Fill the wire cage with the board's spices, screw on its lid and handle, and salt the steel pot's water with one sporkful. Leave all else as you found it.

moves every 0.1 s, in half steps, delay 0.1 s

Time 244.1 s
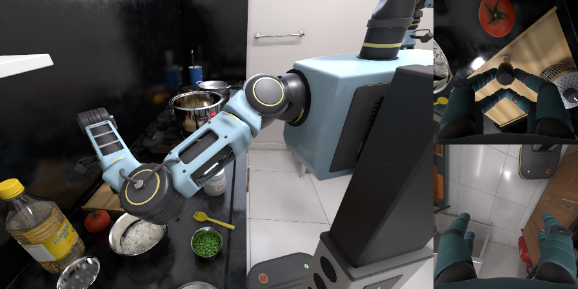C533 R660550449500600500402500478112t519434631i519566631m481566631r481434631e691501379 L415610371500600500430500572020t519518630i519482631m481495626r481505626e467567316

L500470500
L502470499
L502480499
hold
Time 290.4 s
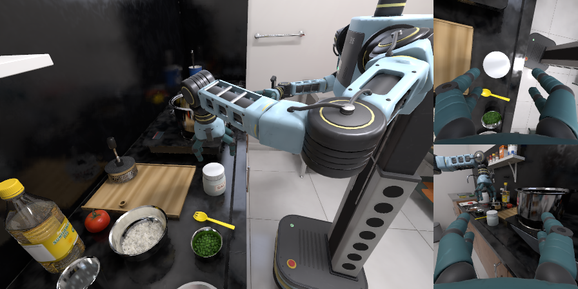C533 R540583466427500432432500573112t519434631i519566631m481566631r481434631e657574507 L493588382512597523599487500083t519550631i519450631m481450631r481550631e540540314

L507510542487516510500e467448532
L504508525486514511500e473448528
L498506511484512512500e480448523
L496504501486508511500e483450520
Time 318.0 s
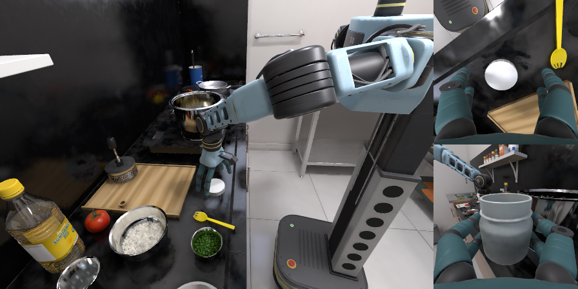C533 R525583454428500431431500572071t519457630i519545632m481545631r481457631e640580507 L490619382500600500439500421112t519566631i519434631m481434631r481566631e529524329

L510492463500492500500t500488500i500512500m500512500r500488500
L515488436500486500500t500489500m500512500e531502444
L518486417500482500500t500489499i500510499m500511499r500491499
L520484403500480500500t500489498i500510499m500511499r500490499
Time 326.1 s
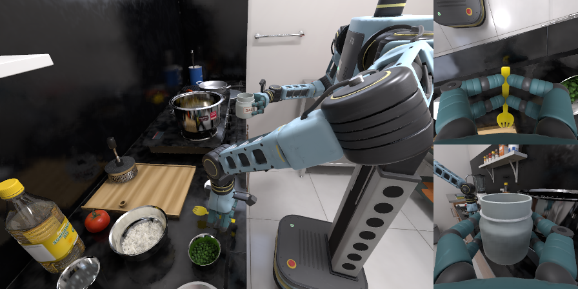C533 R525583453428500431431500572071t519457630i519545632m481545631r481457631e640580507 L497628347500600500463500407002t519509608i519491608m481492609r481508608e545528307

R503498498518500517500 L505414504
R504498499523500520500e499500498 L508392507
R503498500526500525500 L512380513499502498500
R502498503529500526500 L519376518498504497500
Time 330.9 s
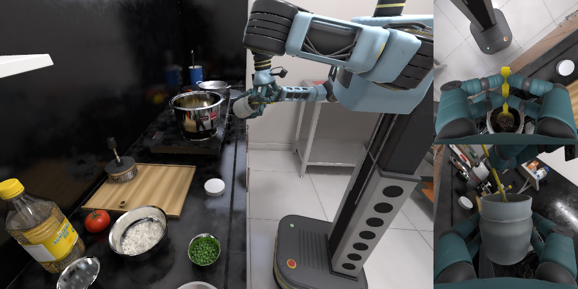C533 R525583454428500431461417541071t519457630i519544632m481545631r481457631e642584499 L543574435513598484429499430002t519509608i519491608m481492609r481508608e525506369

L529484468504500505500
L530484467504500505500
L530484470505500504500
L528486474505500504500
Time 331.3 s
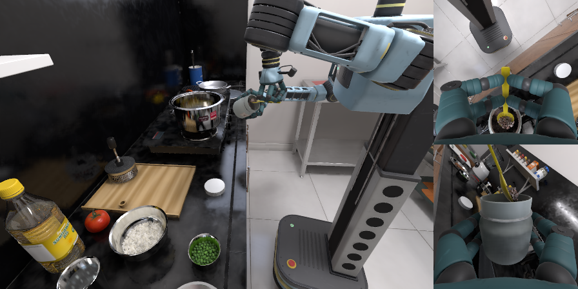C533 R525583454428500431461417541071t519457630i519544632m481545631r481457631e642584499 L548572430510599488429498430002t519509608i519491608m481492609r481508608e525504363

L518490481
Lm500506494r500497498
hold
hold
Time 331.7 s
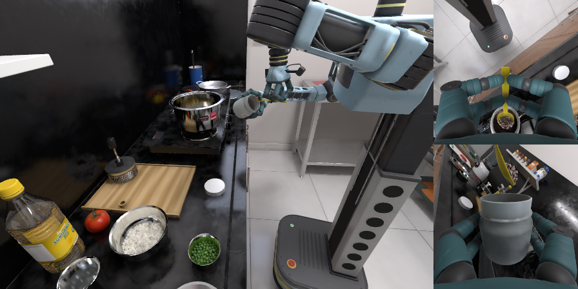C533 R525583454428500431461417541071t519457630i519544632m481545631r481457631e642584499 L551570427508599490429499429002t519509608i519491608m481492609r481508608e526502360

hold
hold
hold
hold
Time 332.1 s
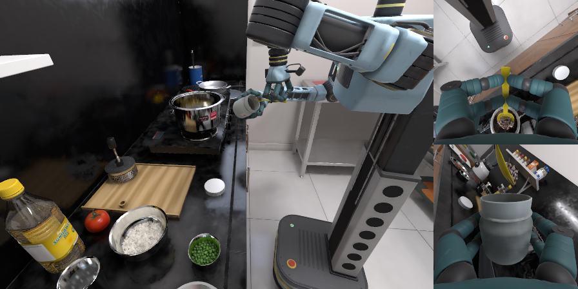C533 R525583454428500431461417541071t519457630i519544632m481545631r481457631e642584499 L551570427509599490429499429002t519509608i519491608m481492609r481508608e526502360

hold
hold
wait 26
Li500509493m500506495r500497499
hold
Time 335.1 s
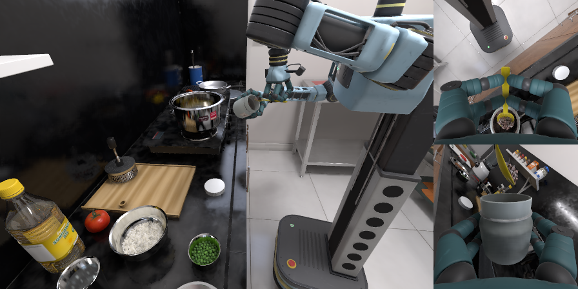C533 R525583454428500431461417541071t519457630i519544632m481545631r481457631e642584499 L551570427509599490429499429002t519509608i519491608m481492609r481508608e526502360

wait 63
Lm499505496
hold
hold
hold
hold
hold
hold
hold
hold
hold
hold
hold
hold
hold
hold
hold
hold
hold
hold
hold
hold
hold
hold
hold
hold
hold
hold
L505486496501500502500
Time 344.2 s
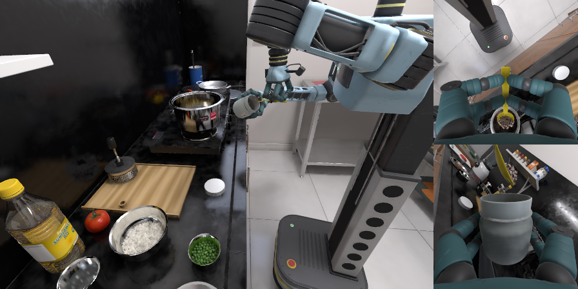C533 R525583454428500431461417541071t519457630i519544632m481545631r481457631e642584499 L551570427509599490429499429002t519509608i519491608m481492609r481508609e526502360

L507472492504500502500
L508462491505500504500
L507458490505500504500
L501458492505500504500
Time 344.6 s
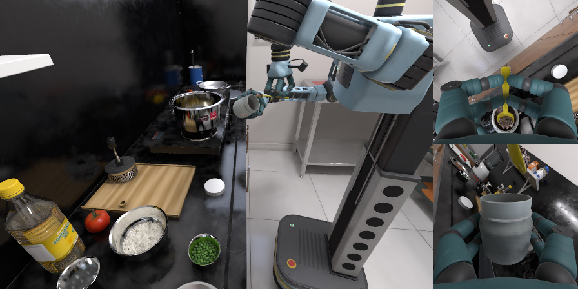C533 R525583454428500431461417541071t519457630i519544632m481545631r481457631e642584499 L552565426507599492429499430002t519509608i519491608m481492609r481508609e526500358

L494458495
R502498499495500496500 L480456500
R500498497490500490500 L467454502
R500498497482500483500 L453454507501498502500
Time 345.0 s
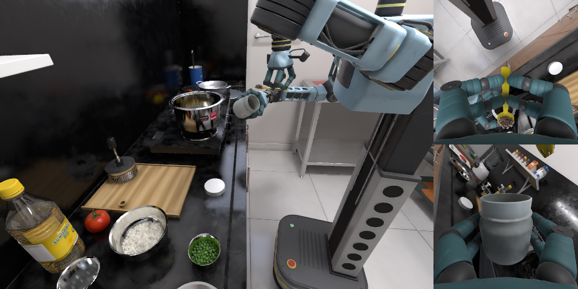C533 R525583454428500431460419542071t519457630i519544632m481545631r481457631e642584499 L550557425506600494429500430002t519509608i519491608m481492609r481508609e527497355

R503498498476500478500 L443456510
R503498498474500475500 L434464512501494502500
R503498498472500473500 L428474511500492500500
R502498499472500473500 L421486511500488500500
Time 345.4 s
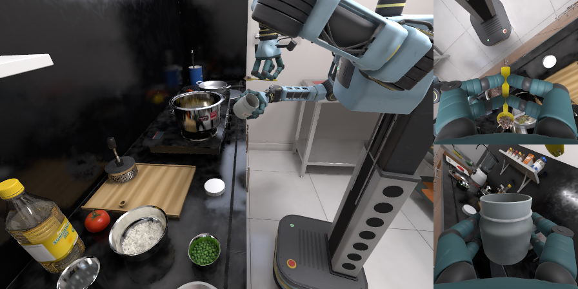C533 R525583454428500431449432553071t519457630i519544632m481545631r481457631e641584500 L538550428506600495431500428002t519509608i519491608m481492609r481508609e528496354

R502498499471500474500e496492515 L417494512498486501500
R502498499471500474500 L417498512500484503500
R503498498471500474500 L416500511500482503500i499508494r499496498
R503498498474500475500 L416500511501482502500
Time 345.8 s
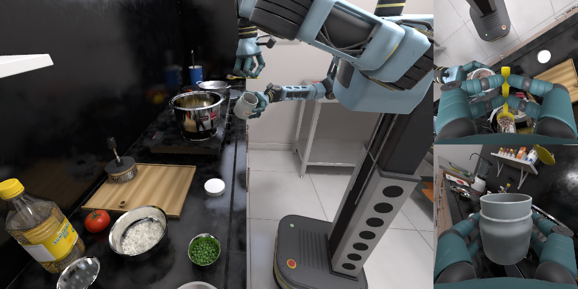C533 R525583454428500431439453564071t519457630i519545632m481545631r481457631e641582503 L523548430507600495438500422002t519509608i519491608m481492609r481508609e527497356

R502498499474500475500 L417500512501484502500
R502498499471500474500 L414500512500484503500
R502498499471500474500 L415502513500484503500
R502498499474500475500 L415502513501484504500
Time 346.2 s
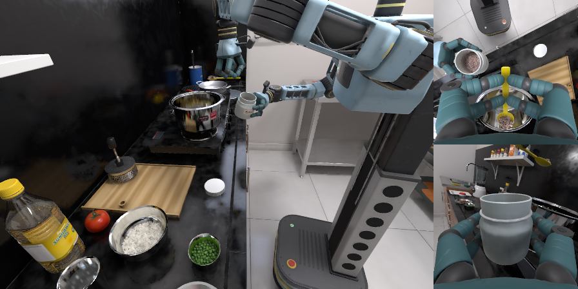C533 R525583454428500431433476570071t519457630i519545632m481545631r481457631e641581505 L507548432508600495446500416002t519509608i519491608m481492609r481508609e527499361

R502498499475500476500 L418500511502484503500
R503496498478500481500 L423500510501484504500
R503498498485500486500 L432500509500486503500
R503498498 L448500507500488503500
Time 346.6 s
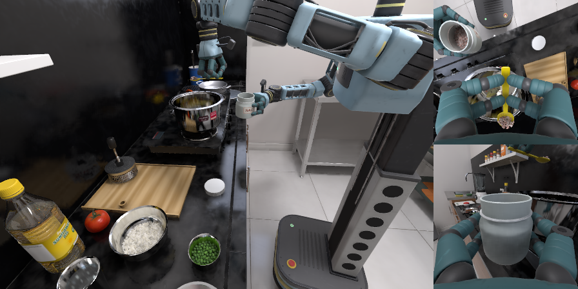C533 R525583454428500431431497572071t519457630i519545632m481545631r481457631e641580506 L491548435508600496455500411002t519509608i519491608m481492609r481508609e527502370

R502498499498500497500 L462500506501492502500
L480500503
hold
hold
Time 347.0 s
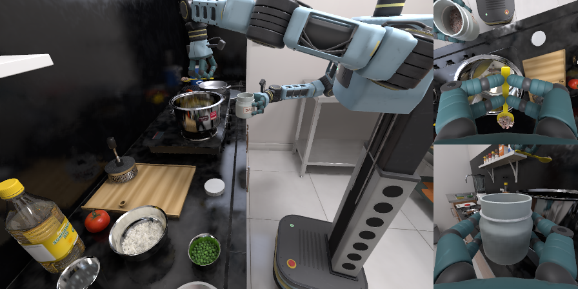C533 R525583454428500431431500572071t519457630i519545632m481545631r481457631e640580507 L485549436508600497459500409002t519509608i519491608m481492609r481508609e528504378

L502498496
R503498498
hold
hold
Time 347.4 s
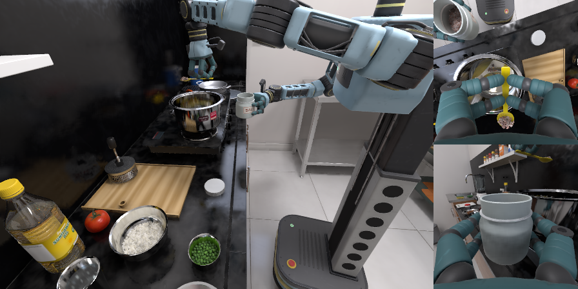C533 R525583454428500431431500572071t519457630i519545632m481545631r481457631e640580507 L484548436508600497459500409002t519509608i519491608m481492609r481508609e528504378

hold
L502498496515498494500
L502498496532496486500
L502500496549496479500
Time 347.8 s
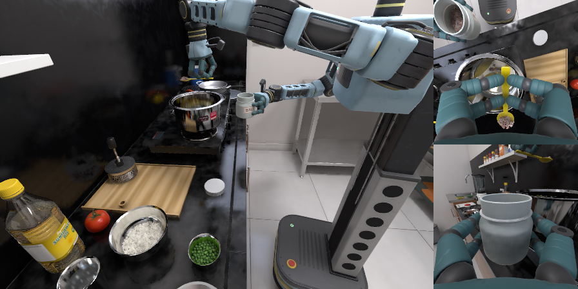C533 R525583454428500431431500572071t519457630i519545632m481545631r481457631e641580507 L485548436510600502460506409002t519509608i519491608m481492609r481508609e528504377

L502500493558496474500
L502500496567496470500
L502500496573496468500
L503498498579496466500
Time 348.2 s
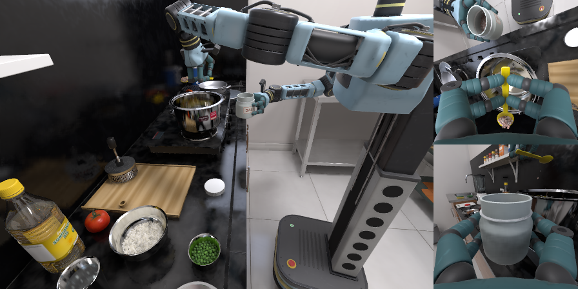C533 R525583454428500431431500572071t519457630i519545632m481545631r481457631e641580507 L485548437525589538466544417002t519509608i519491608m481492609r481508609e524510363

L503498498583496463500
L503498498586496461500
L502500496587494460500
L500500497587494460500
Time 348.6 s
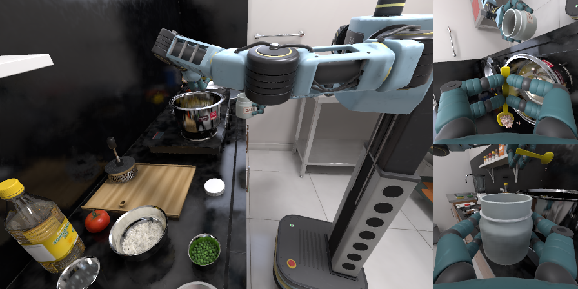C533 R525583454428500431431500572071t519457630i519545632m481545631r481457631e641580507 L486547438540552576482585451002t519509608i519491608m481492609r481508609e523524349

L502500499586494461500
L503500500583496463500
L503500500578496464500
L504500499574496465500
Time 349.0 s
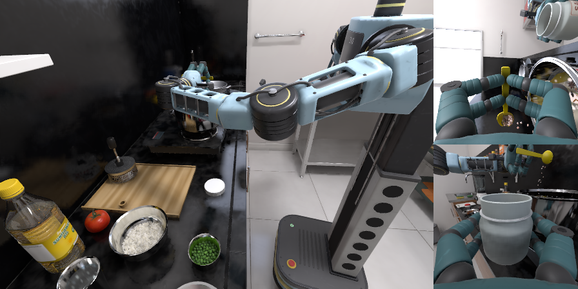C533 R525583454428500431431500572071t519457630i519545632m481545631r481457631e641580507 L485546438543497590505600501002t519509608i519491608m481492609r481508609e526543346

L504500499569494469500
L504500499560496473500
L504500499550496477500
L504500499532498486500
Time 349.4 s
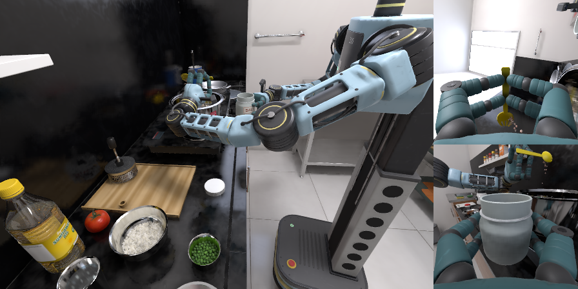C533 R525583454428500431431500572071t519457630i519545632m481545631r481457631e641580507 L485545438536454581523589540002t519509608i519491608m481492609r481508609e530556354

hold
hold
L503498498502500499500
hold
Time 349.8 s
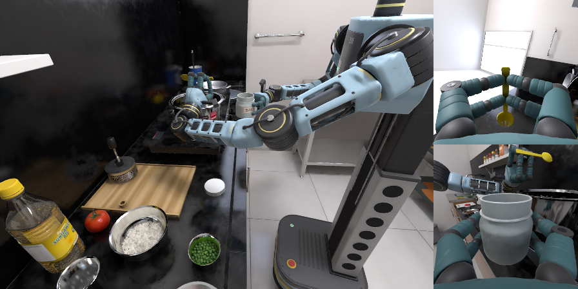C533 R525583454428500431431500572071t519457630i519545632m481545631r481457631e641580507 L485545438534445576526583549002t519509608i519491608m481492609r481508609e532559358

hold
hold
hold
hold
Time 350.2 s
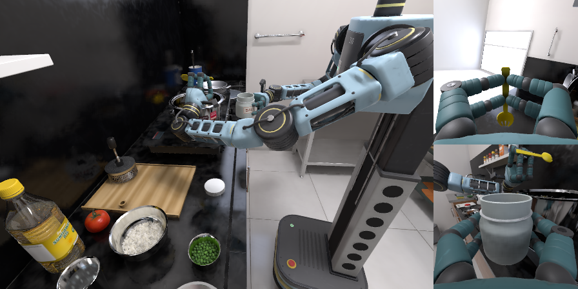C533 R525583454428500431431500572071t519457630i519545632m481545631r481457631e641580507 L485545438533444576526583549002t519509608i519491608m481492609r481508609e532559359

L506496498
hold
hold
hold
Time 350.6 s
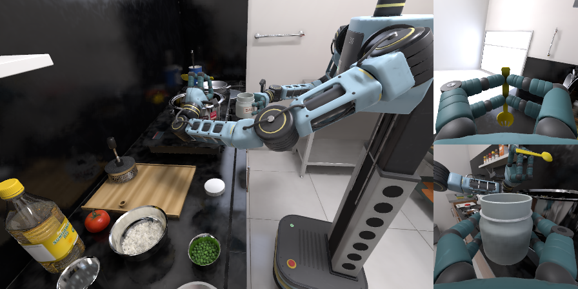C533 R525583454428500431431500572071t519457630i519545632m481545631r481457631e641580507 L485545438533444576526583549002t519509608i519491608m481492609r481508609e532559358

hold
hold
hold
L503498498
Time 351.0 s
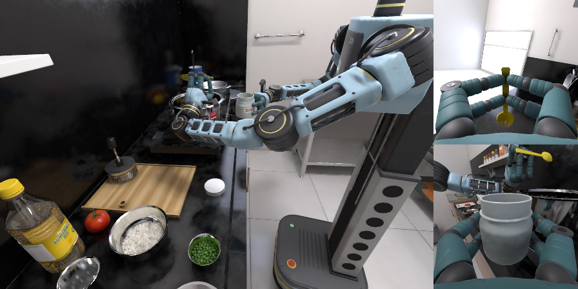C533 R525583454428500431431500572071t519457630i519545632m481545631r481457631e641580507 L485545438533444576526583549002t519509608i519491608m481492609r481508609e532559358

hold
hold
hold
hold
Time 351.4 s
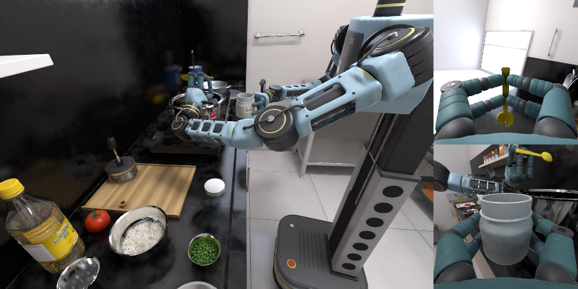C533 R525583454428500431431500572071t519457630i519545632m481545631r481457631e641580507 L485545438533444576526583549002t519509608i519491608m481492609r481508609e532559358

hold
hold
hold
hold
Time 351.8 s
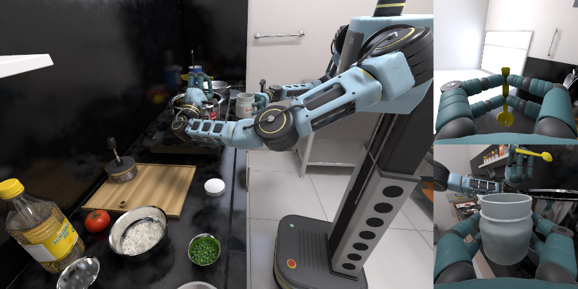C533 R525583454428500431431500572071t519457630i519545632m481545631r481457631e641580507 L485545438533444576526583549002t519509608i519491608m481492609r481508609e532559358

hold
L503498498482502509500t500494494i499508494m499505497r499496497
L503498498462502519500
L503498498439504528500
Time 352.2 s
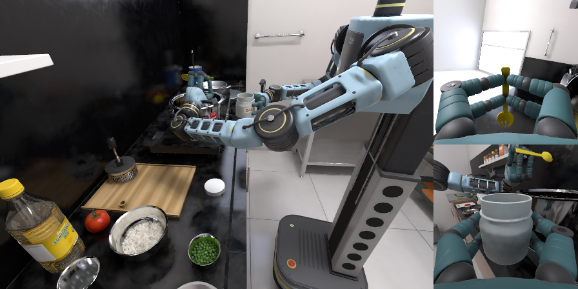C533 R525583454428500431431500572071t519457630i519545632m481545631r481457631e641580507 L485545438535450579524587544002t519509608i519491608m481491609r481508608e532559357

L504498495422504536500
L502498496411504541500t500495497i499509493m499506495r499497499e466394451
L502498496405504543500
L502498496405506543500
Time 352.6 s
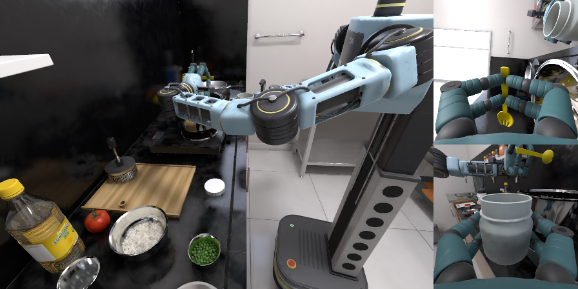C533 R525583454428500431431500572071t519457630i519545632m481545631r481457631e641580507 L486546438543501590504600497002t519508606i519490609m481491610r481507607e527546347

L502498496405504543500
L500498497405504543500
L502498496405504543500
L501498494403506545500i499510492m499506494r499497499
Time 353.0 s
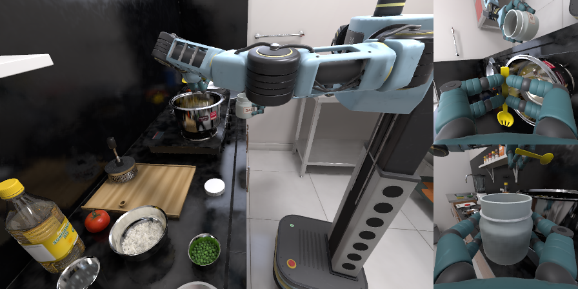C533 R525583454428500431431500572071t519457630i519545632m481545631r481457631e641580507 L485548437537562569479578441002t519508607i519490609m481491610r481508608e523525348

L504500492403506545500
L506506488403506545500
L507514480409504543500
L511536452437502529500
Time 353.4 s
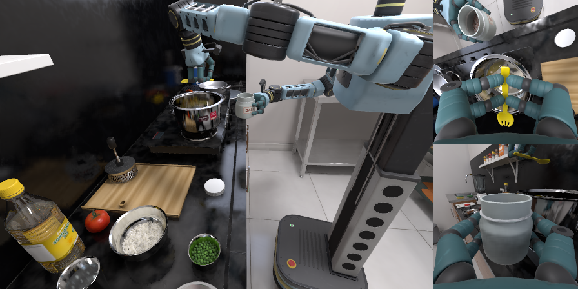C533 R525583454428500431431500572071t519457630i519545632m481545631r481457631e641580507 L485550434516597518462523410002t519508607i519490609m481491609r481508608e524508363

L515560424468502517500
L519580401490500507500
L519584391
L521584394t500496498m499507494r499498499
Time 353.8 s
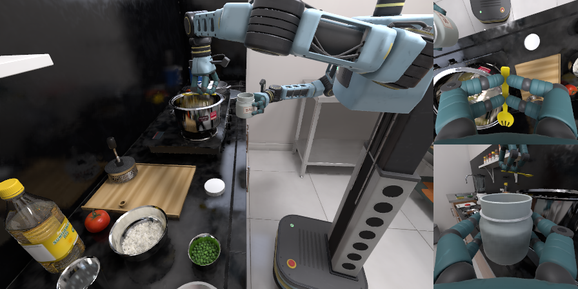C533 R525583454428500431431500572071t519457630i519545632m481545631r481457631e641580507 L487561420505600497461499408002t519508607i519490609m481491609r481508608e524505359

L522584399503500500500
L521582402
L520582400501498502500
L519582398t500494496i499508493r499496498e526526418
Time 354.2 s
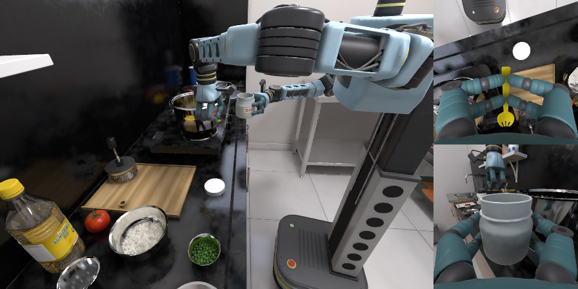C533 R525583454428500431431500572071t519457630i519545632m481545631r481457631e641580507 L490577402504600498461500408002t519510609i519491608m481492608r481509609e526511339

L518582397t500494495i499507494m499504496r499495497
L519582398501500502500
L519582398500498503500i499506496m499503498r499495496
L517582400500498503500
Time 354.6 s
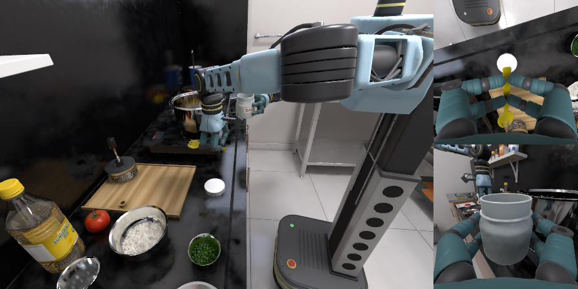C533 R525583454428500431431500572071t519457630i519545632m481545631r481457631e641580507 L493592383503600499461500408001t519510610i519492606m481493607r481509610e532517323

L517582400500498503500t500493494i499505497m499503499r499494495
L519582398
L519582401500498503500
L519588408
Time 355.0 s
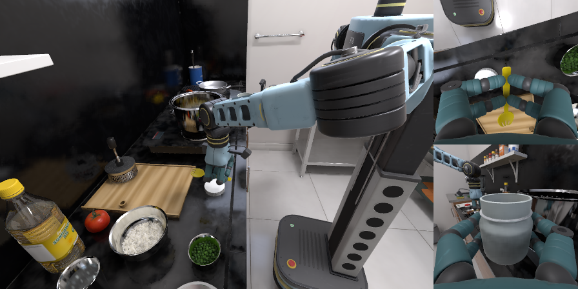C533 R525583454428500431431500572071t519457630i519545632m481545631r481457631e640580507 L496608364501600499462500407002t519510609i519492607m481493607r481509610e540523312

L516594421500500503500
L511596447501500502500
L507590472
L504570492
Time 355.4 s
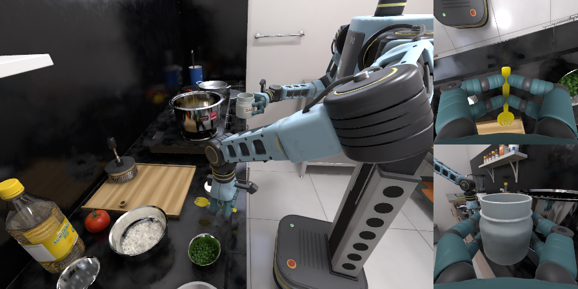C533 R525583454428500431431500572071t519457630i519545632m481545631r481457631e640580507 L498625351501600500463500407002t519509608i519491607m481492608r481509609e545528307

L503548500500500503500
L503530500
L503522500t500495496i499506496m499504497r499496497
L503512500t500499499i500502499m500501499r500499499
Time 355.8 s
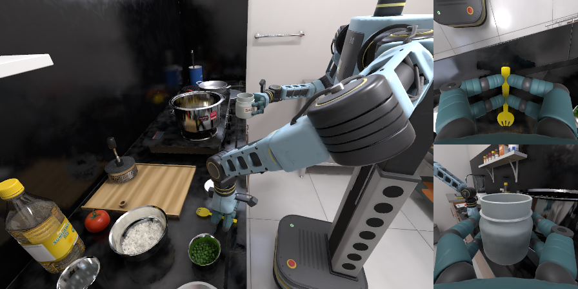C533 R525583454428500431431500572071t519457630i519545632m481545631r481457631e640580507 L498635351500600500463500407002t519509608i519491608m481492609r481508609e542531310

Lt500501500i500499499m500499500r500501500
Lt500505501i500496500m500497500r500504500
Lt500507501i500493500m500494500r500506500
Lt500510501i500490501m500488501r500512501
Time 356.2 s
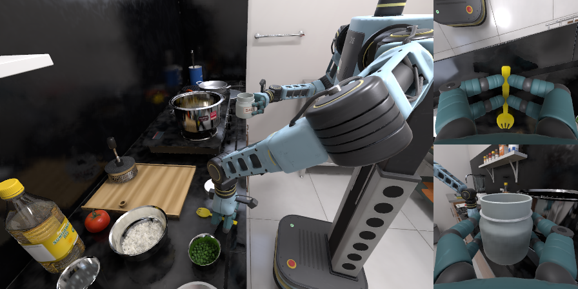C533 R525583454428500431431500572071t519457630i519545632m481545631r481457631e640580507 L498636351500600500463500407005t519511608i519489608m481490608r481510608e542532310

Li500492501m500490501r500509501
Lt500505501m500494501
hold
hold
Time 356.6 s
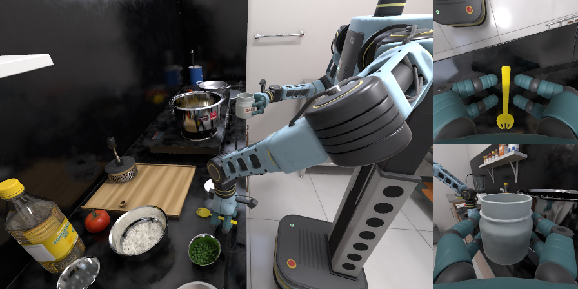C533 R525583454428500431431500572071t519457630i519545632m481545631r481457631e640580507 L498636351500600500463500407022t519519609i519481608m481480609r481520609e542532310

hold
hold
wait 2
L501500502
hold
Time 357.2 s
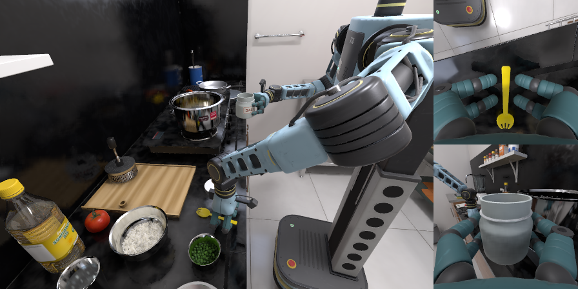C533 R525583454428500431431500572071t519457630i519545632m481545631r481457631e640580507 L498636351500600500463500407023t519520609i519480609m481480609r481520609e542532310

hold
hold
hold
hold
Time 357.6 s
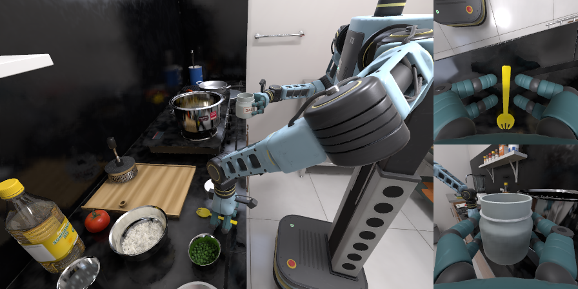C533 R525583454428500431431500572071t519457630i519545632m481545631r481457631e640580507 L498636351500600500463500407023t519520609i519480609m481480609r481520609e541532311

hold
hold
hold
hold
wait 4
